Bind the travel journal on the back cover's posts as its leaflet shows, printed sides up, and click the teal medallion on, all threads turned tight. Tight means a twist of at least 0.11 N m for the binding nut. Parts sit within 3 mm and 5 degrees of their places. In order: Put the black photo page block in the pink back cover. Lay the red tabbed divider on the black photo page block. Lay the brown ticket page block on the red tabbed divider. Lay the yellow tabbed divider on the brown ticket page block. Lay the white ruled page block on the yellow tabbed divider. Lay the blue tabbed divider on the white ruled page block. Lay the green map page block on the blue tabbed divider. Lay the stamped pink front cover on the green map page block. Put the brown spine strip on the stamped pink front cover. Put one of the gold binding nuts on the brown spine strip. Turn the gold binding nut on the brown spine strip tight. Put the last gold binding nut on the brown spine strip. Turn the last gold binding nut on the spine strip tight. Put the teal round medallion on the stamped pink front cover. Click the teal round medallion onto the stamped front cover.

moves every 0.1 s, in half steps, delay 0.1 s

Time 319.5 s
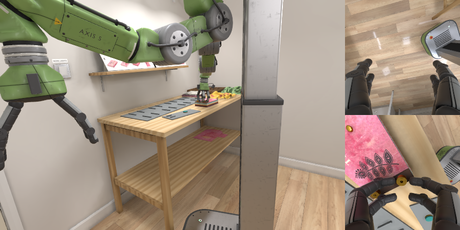C514 R554570601490599497526499403025t519479631i518521630m482520630r482480630e551500527 L440531331500600500580500561126t518574647i518426647m482426647r482574647e499487376

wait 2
R501500498t500503499i500498500m500497500r500502500
Rt500505499i500496500m500495500r500505500
R502500501t500505500
Rt500501500i500496500m500495500r500505500
Rt500498500i500496500m500495500r500505500
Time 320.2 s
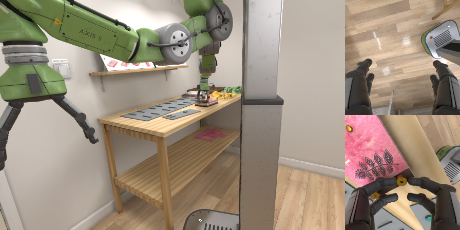C514 R553571601490599497526499403019t519483630i518518630m482516630r482484630e551501527 L440531331500600500580500561126t518574647i518426647m482426647r482574647e499487376

Ri500501500m500495500r500505500
Ri500501500m500495500r500505500
R500500500502504501500m500495500r500505500
R499500502500528500500m500495500r500505500
R500498506500560500500m500495500r500505500
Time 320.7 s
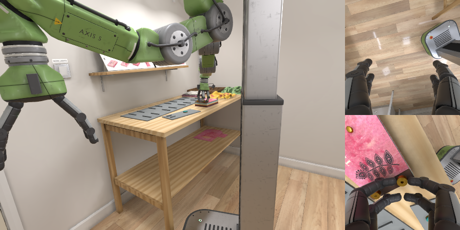C514 R554571601490599497525500403020t519481630i518517630m482509631r482491630e551501527 L440531331500600500580500561126t518574647i518426647m482426647r482574647e499487376

R503498511500588500500t500505499i500496499m500497498r500503498
R503498516500608500500t500510496i500488494m500489492r500510492
R506500514500616500500t500515493i500481490m500483487r500517487
R511498512500618500500t500514492i500481489m500482487r500518487
R514498509500618500500i500481489r500518488
